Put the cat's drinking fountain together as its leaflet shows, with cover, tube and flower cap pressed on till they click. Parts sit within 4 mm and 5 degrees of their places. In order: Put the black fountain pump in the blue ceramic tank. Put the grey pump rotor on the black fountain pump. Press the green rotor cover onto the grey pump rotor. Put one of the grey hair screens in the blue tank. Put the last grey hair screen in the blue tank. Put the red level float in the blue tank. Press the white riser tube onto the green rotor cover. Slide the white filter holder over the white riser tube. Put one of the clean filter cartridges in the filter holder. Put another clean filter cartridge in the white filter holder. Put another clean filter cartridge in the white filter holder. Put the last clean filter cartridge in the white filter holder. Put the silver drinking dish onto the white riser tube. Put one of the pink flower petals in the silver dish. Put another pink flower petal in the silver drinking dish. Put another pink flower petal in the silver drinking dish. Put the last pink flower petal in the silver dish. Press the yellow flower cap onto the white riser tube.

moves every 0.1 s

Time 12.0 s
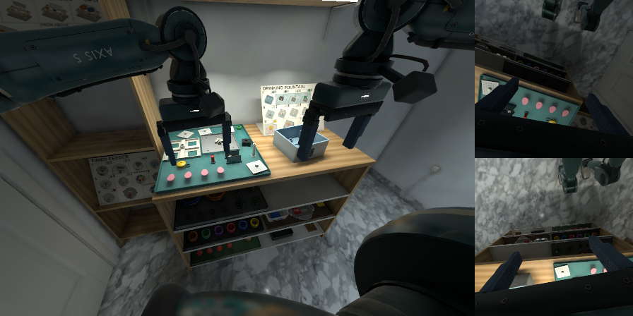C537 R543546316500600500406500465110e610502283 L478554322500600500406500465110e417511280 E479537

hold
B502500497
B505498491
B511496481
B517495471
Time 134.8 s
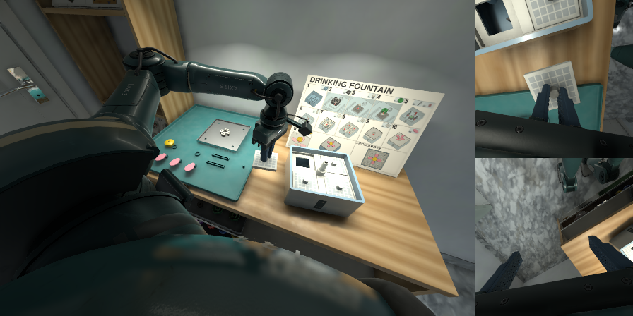C545 R597542227500600500428500569110e596498153 L524590340500600500432500426015e447531349 E543546

L547481511500501500500
L547481511500501500500
L547481510
L546483510501501499500
L546490510
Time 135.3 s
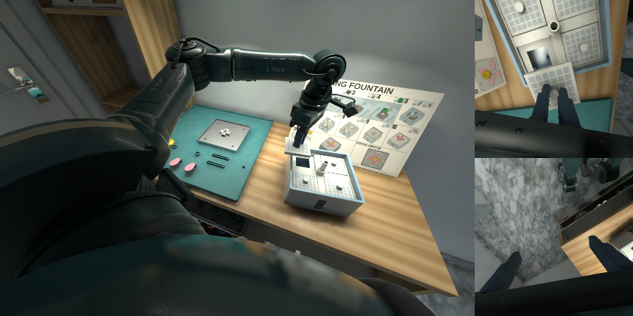C545 R597542227500600500428500569110e596498153 L549580345500600500431500427015e471527349 E543546

L542501510
L526522507e526508495
L509539503e510513499
L500540501e502515501
L499531500
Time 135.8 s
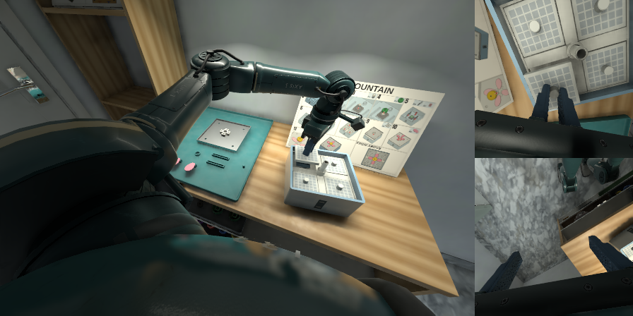C545 R597542227500600500428500569110e596498153 L558593347500600500431500428015e483531346 E543546

L499515500
L499505500
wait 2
L500501500
L500503500499501501500
L500505500
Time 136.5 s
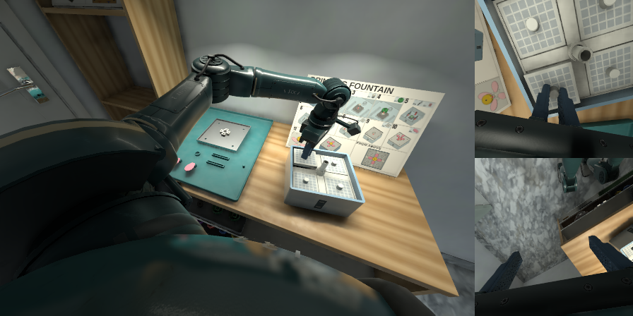C545 R597542227500600500428500569110e596498153 L558597347500600500431500428015e483533347 E543546

L500505500
L500505500
L499505500
L500506500
L500505500
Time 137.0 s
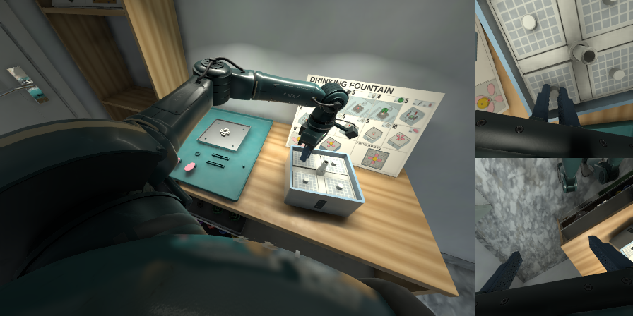C545 R597542227500600500428500569110e596498153 L558600347499600500431499428015e483535347 E543546

L500504500
hold
hold
L500501500500500500540
hold
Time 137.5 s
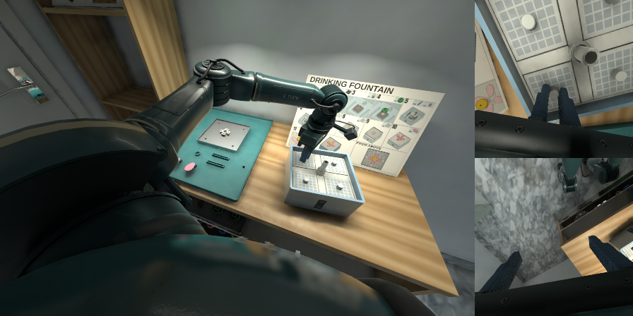C545 R597542227500600500428500569110e596498153 L558600347499600500430499428021e483535347 E543546

L500501500
hold
hold
hold
hold
hold
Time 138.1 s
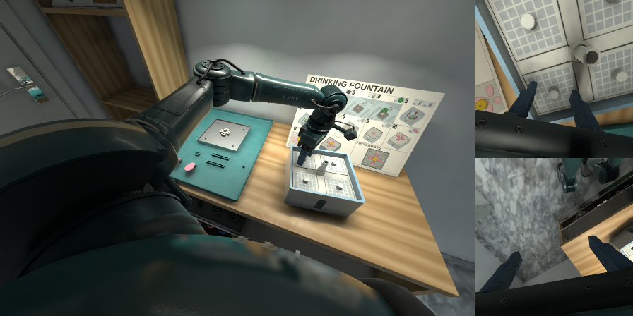C545 R597542227500600500428500569110e596498153 L558601347500600500431499428055e483535347 E543546

L500492500
L500480500
L493473506500498500500
L480475516500497500500
L467485525500495500500
